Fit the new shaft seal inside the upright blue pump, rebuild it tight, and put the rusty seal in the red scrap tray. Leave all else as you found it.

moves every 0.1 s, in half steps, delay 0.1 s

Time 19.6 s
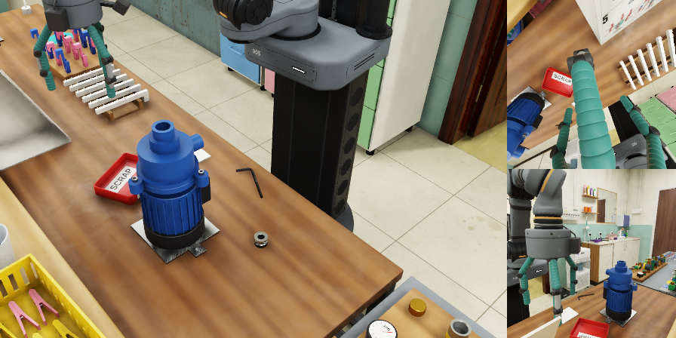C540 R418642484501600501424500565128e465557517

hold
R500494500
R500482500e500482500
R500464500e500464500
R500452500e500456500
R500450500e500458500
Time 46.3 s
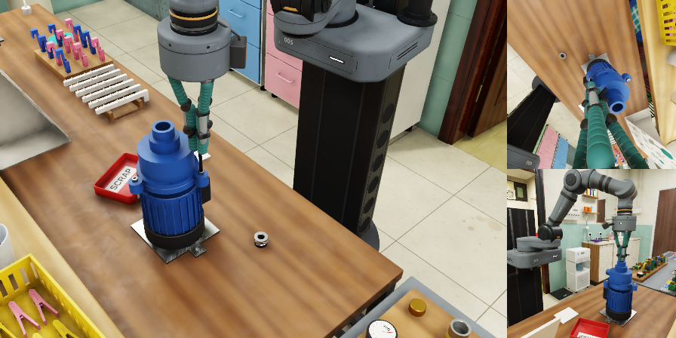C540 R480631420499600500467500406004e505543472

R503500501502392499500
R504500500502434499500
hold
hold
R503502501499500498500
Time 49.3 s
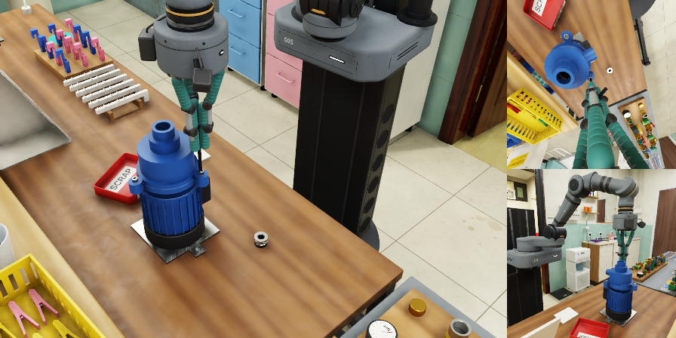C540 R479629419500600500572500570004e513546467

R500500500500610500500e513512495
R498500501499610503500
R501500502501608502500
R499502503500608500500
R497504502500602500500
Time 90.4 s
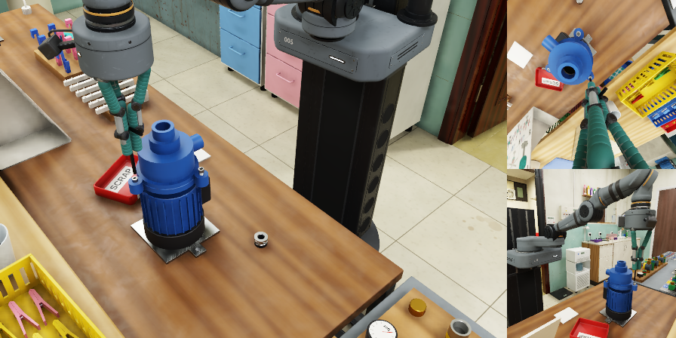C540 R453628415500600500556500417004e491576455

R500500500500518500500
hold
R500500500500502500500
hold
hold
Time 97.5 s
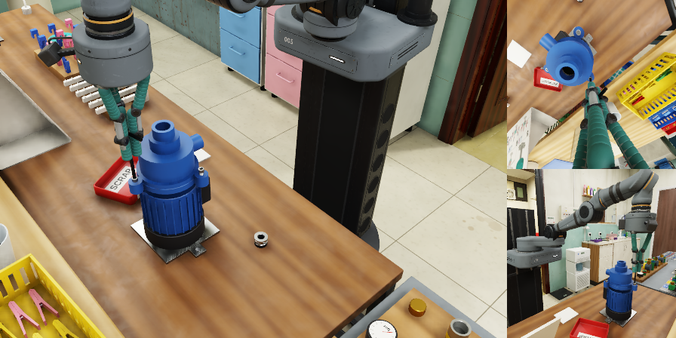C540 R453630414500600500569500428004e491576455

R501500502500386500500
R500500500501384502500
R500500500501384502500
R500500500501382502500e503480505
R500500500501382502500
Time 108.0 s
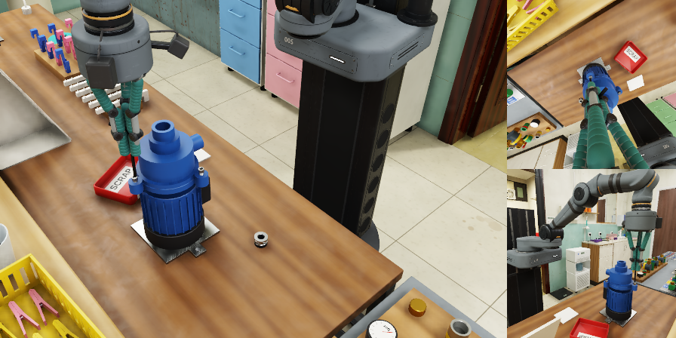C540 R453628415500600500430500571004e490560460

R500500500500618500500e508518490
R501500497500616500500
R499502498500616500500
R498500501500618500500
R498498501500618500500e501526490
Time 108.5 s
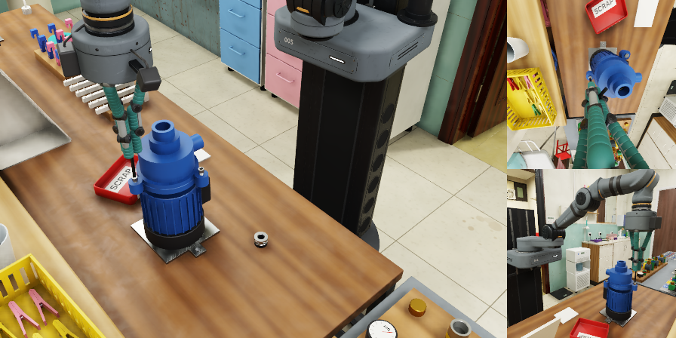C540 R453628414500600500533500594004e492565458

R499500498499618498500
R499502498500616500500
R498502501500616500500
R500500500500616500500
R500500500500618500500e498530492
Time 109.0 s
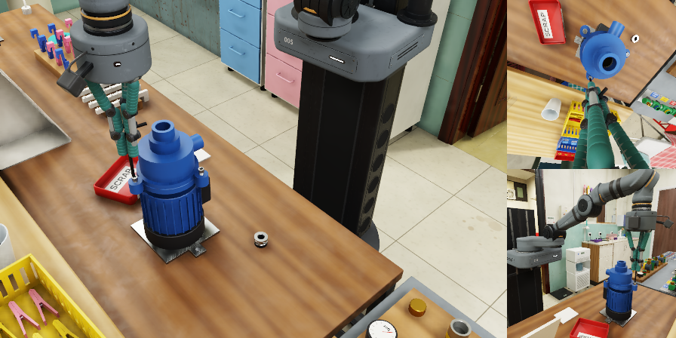C540 R453628414500600500599500511004e491572456

R500502500500618500500
R501504502499618498500e494518494
R499504503499608498500e498504501
R499506503500566500500
R500508500500514500500
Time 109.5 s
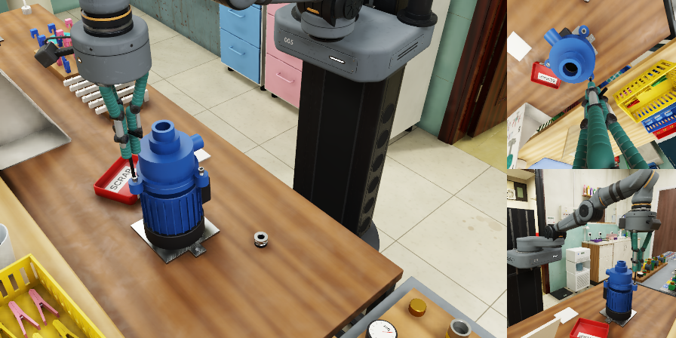C540 R453629415500600500566500425004e491576455

R501508497500454500500
R501508497502406499500
R501508497502386499500
R501508497502380499500
R502508499502380499500
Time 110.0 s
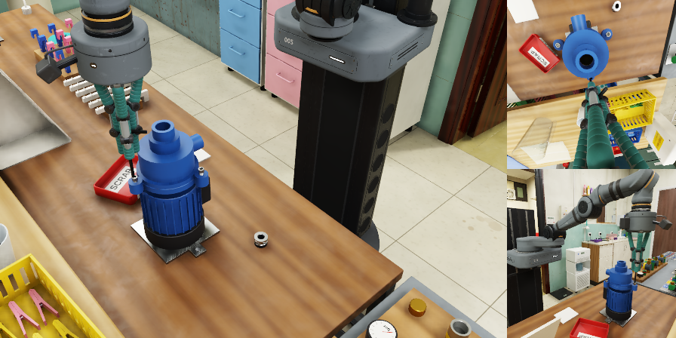C540 R453629414499600500600501494004e491571456

R502508499502382499500
R502508499502382499500
R503508501502380499500
R503508501502380499500
R503508501502380499500e499488505
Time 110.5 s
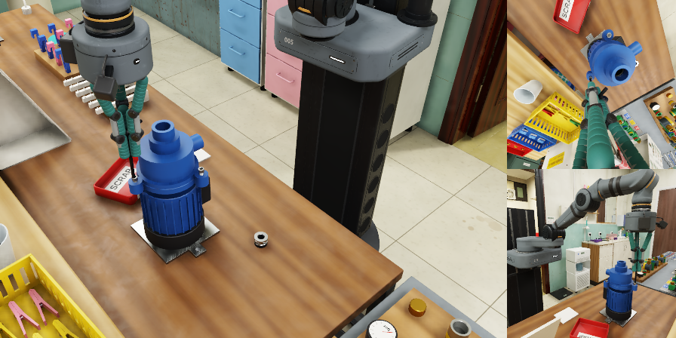C540 R453629414499600500549501587004e492564458

R501508502502382499500
R501508502502382499500
R501508502502382499500
R501508502502380499500
R498508501503380501500
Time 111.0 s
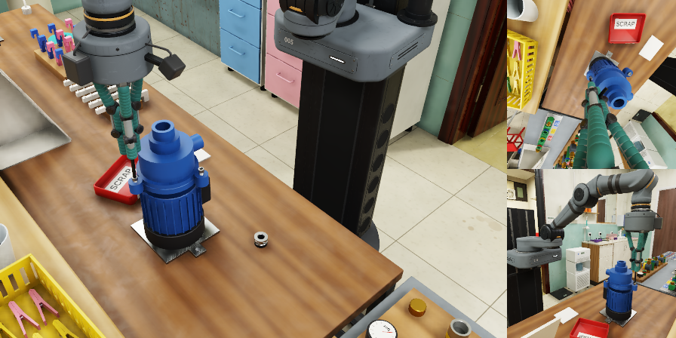C540 R453629415500600499444500583004e490560461

R498508501503382501500
R498508501503382501500
R498508501502380499500
R497508499502380499500
R497508499500382500500
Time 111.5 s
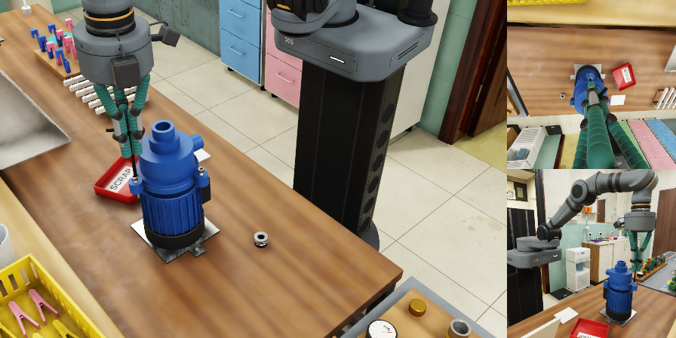C540 R453629415500600500401500487004e487558463

R497508499501382502500
R497508499501380502500
R498508497501380502500
R498508497500380500500
R498508497500382500500
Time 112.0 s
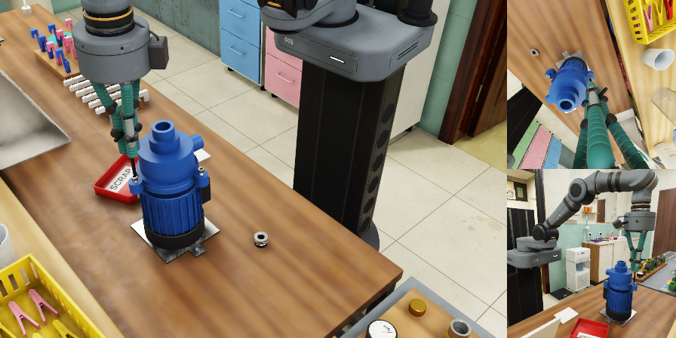C540 R453629415500600500469500405004e485558464

R498508497500390500500
R500508496500430500500
R500508496500474500500
hold
hold
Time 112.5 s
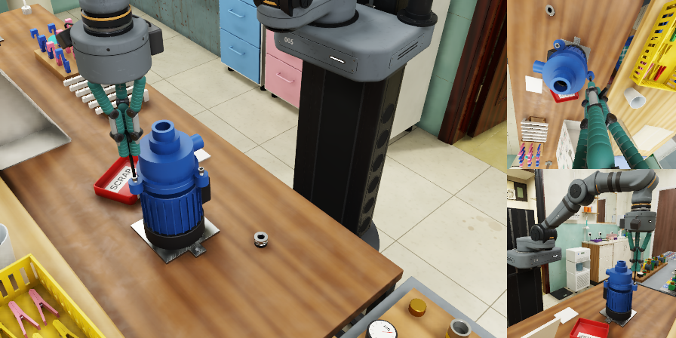C540 R453629415500600500520500402004e484559464

R501502497500496500500
R501496497500502500500
R499494498500546500500
R501496502499592498500
R503500501499612498500e513492495
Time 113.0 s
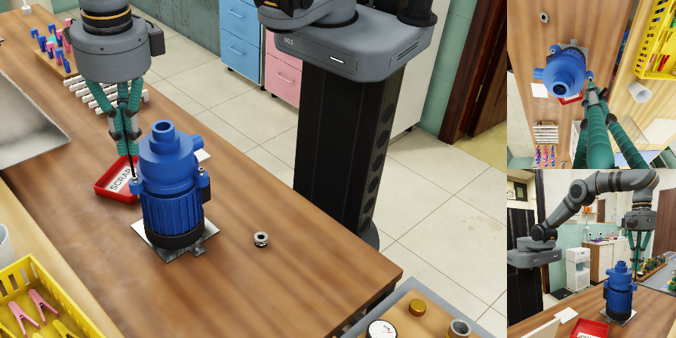C540 R453628415500600500485500401004e484559464

R500500500500616500500
R502500499500616500500
R501500502500618500500
R499500503500616500500
R500500500500618500500
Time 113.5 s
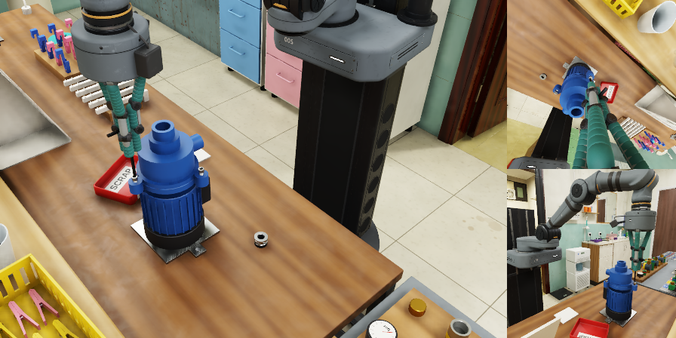C540 R453628415500600500405500470004e488558463

R502500499500616500500
R502500499499616498500
R502500499499616498500
R499500498500616500500
R499500498500616500500e512516488
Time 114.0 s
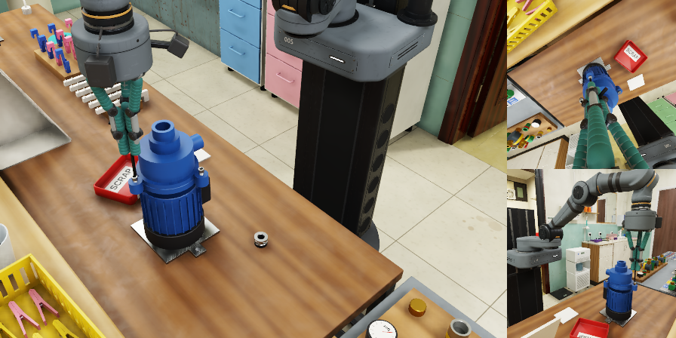C540 R453628415500600500431500572004e489559461

R502500499500618500500
R502500499500618500500
R499500498500616500500
R497500499500616500500
R498500501500616500500
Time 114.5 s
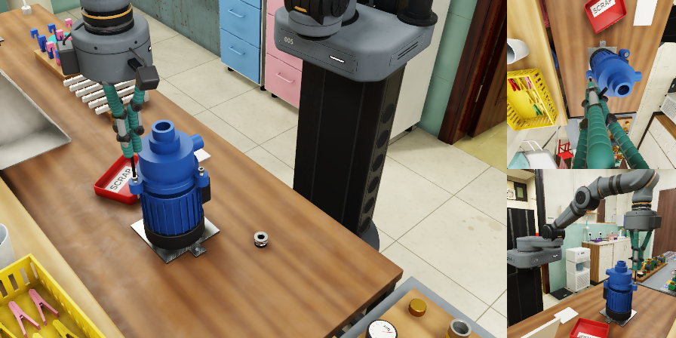C540 R453628414500600500535500594004e491564458

R500500500500616500500e504526491
R500500500500618500500
R499502498500618500500
R498502501500616500500
R498500501500616500500
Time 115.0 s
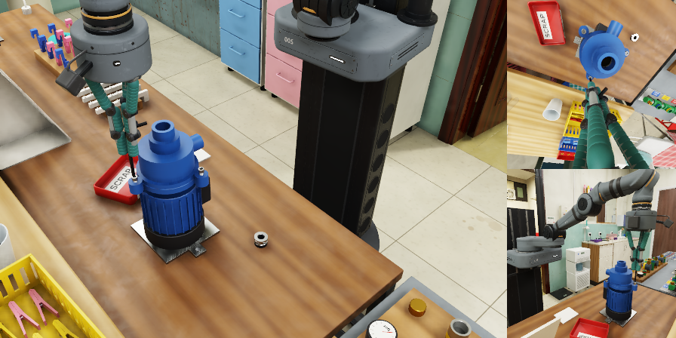C540 R453628414500600500600500509004e492570456

R498500501500618500500
R500502500499616498500
R501506502499608498500
R499508503500566500500
R500510500502514499500
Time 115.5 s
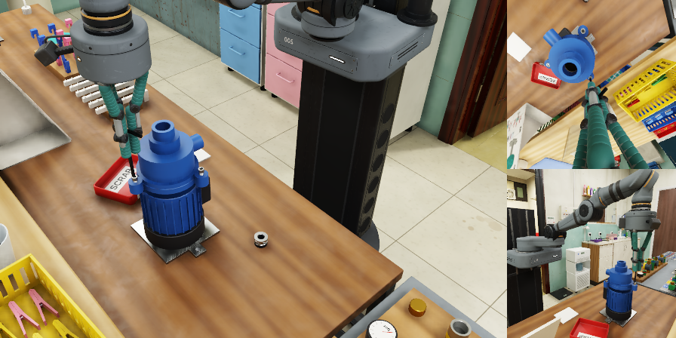C540 R453629414500600500565500424004e491576455

R500508500502454499500
R500508500502406499500
R502508499502386499500
R502508499503380501500
R502508499500380500500
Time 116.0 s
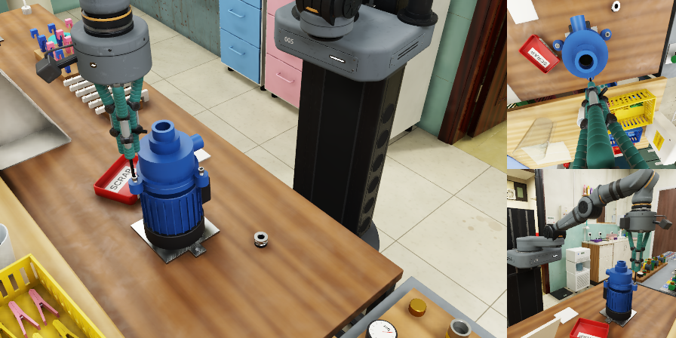C540 R453629414499600500600501493004e492571456

R502508499502380499500
R502508499502382499500
R499506498500382500500
R500506500500382500500
R501506497501380502500e500486504
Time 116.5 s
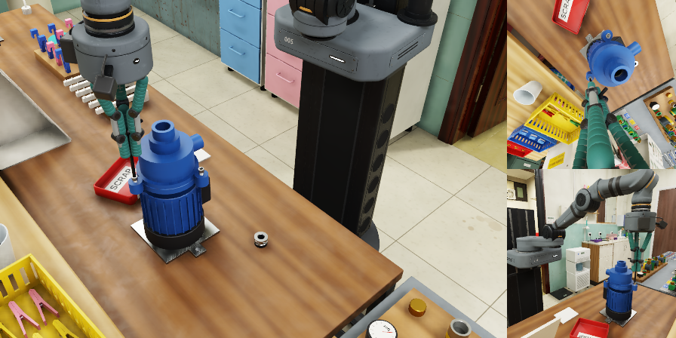C540 R453629415499600500550500586004e492564458

R501506497502380499500
R500500500500382500500
R500500500499382498500
R502500499500382500500
R502500499500384500500
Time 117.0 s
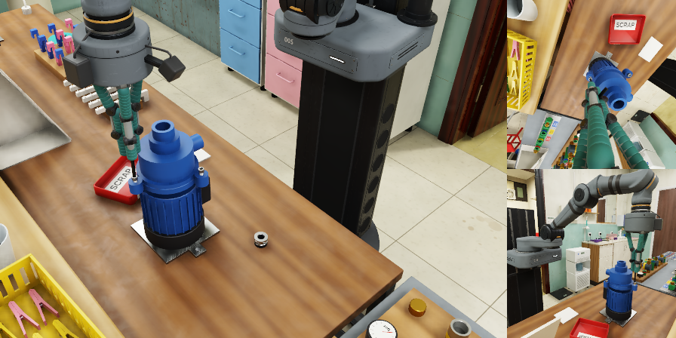C540 R453630415499600500443499582004e490560460

R500500500500384500500
R500500500500384500500
R500500500502384499500
R500500500502384499500
R500500500500384500500
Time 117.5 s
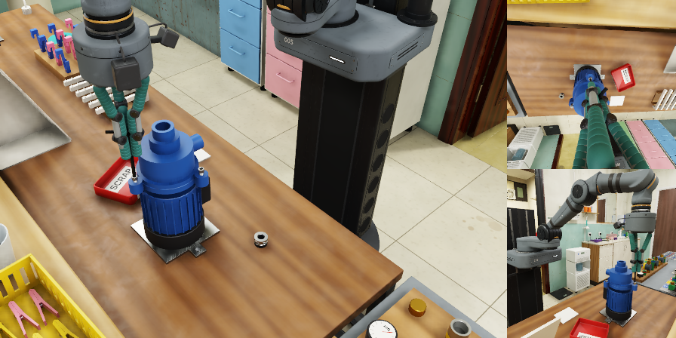C540 R453630415500600501401500485004e487558462

R500500500500384500500
R500500500500384500500
R500500500500384500500
R500500500500384500500
R500500500500384500500
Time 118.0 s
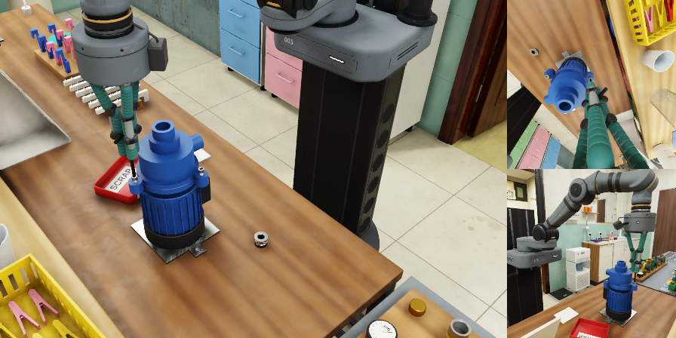C540 R453630415500600500470500405004e485558464

R499500498500392500500
R500500500500434500500
R500500500500476500500
hold
hold
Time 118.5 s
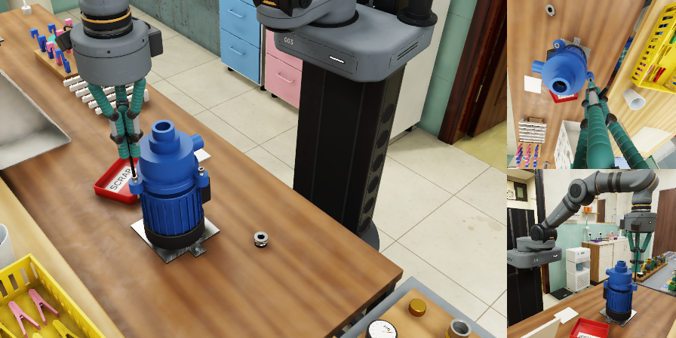C540 R453630415500600500522500402004e484559465

R500494500500500500500
R500488500500506500500
R503490501500546500500
R503498501500592500500
R500500500500612500500e514494492
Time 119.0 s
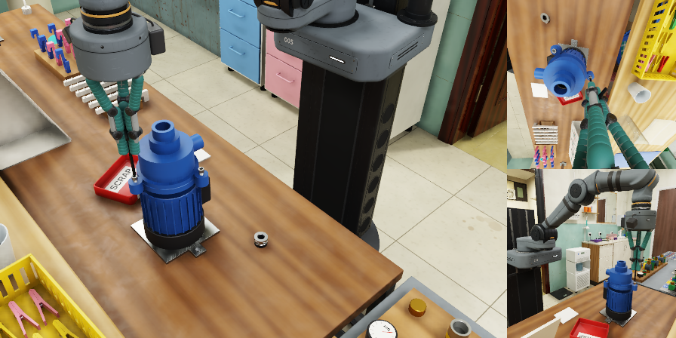C540 R453628415500600500486500401004e485558464

R500500500500616500500
R503500501500616500500
R501500502500618500500
R500500500500616500500
R502500499499616498500
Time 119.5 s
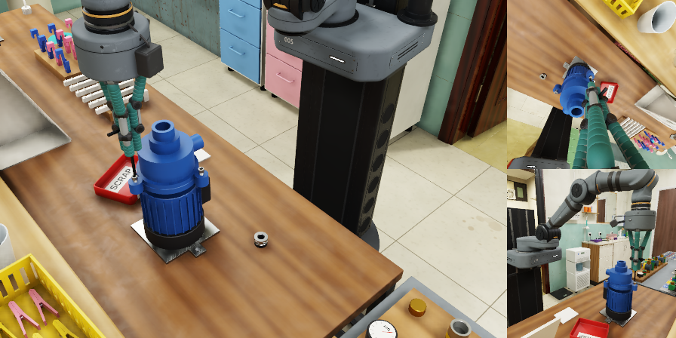C540 R453628415500600500405500468004e488558463

R502500499499618498500
R500498500500616500500
R499500498500616500500
R501500497500616500500e510514489
R499500498500618500500
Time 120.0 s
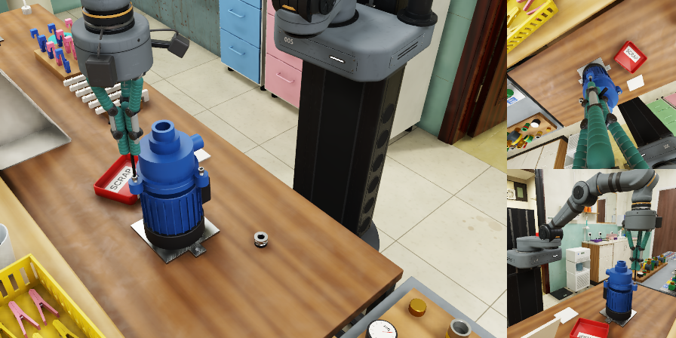C540 R454628414500600500431500572004e490560460

R499500498500616500500
R500500500500616500500
R500500500499616498500
R499500498498616501500e508520490
R498500501500616500500
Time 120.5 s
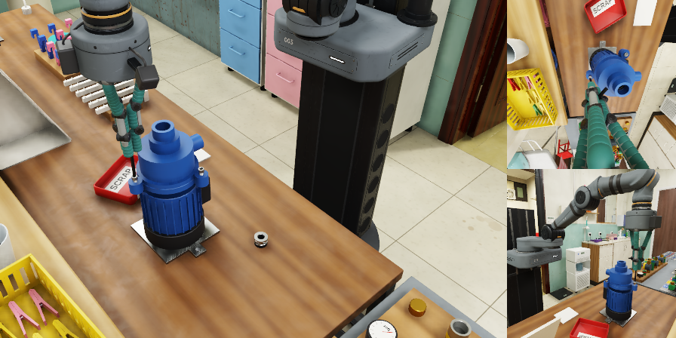C540 R453628414500600500534500594004e491564458

R500500500500616500500
R498502501500618500500
R498502501500616500500e497528488
R500500500500616500500
R500500500500618500500
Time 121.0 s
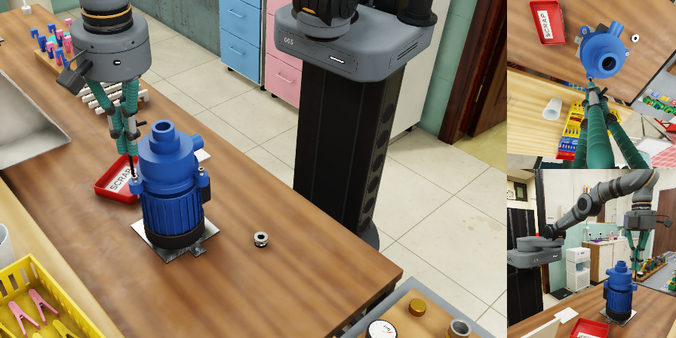C540 R453628414500600500600500510004e491571456

R499500503499616498500
R499502503499616498500
R501506502502610499500
R502510499502568499500
R500510500500514500500
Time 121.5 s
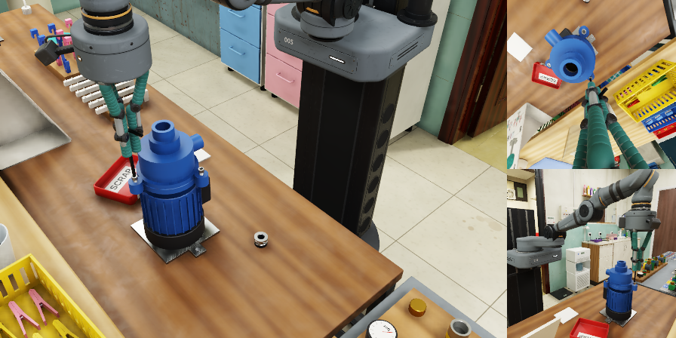C540 R453629414500600500565500424004e490577454

R498508501500454500500
R498506501500406500500
R500506500503384501500
R499506498503382501500
R499506498503380501500
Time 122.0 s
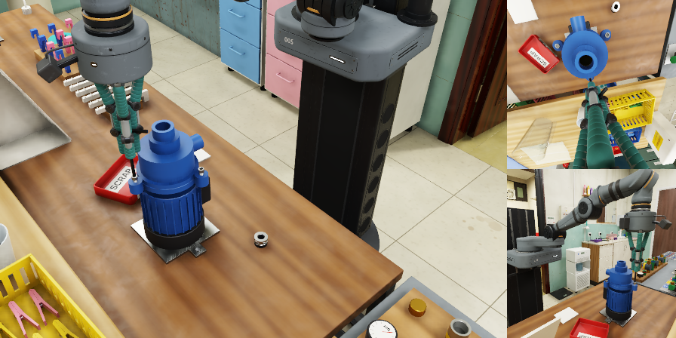C540 R453629414500600500600500493004e492572456

R499506498500380500500
R500506500500380500500
R499506498501380502500
R501506497503380501500
R499506498502380499500
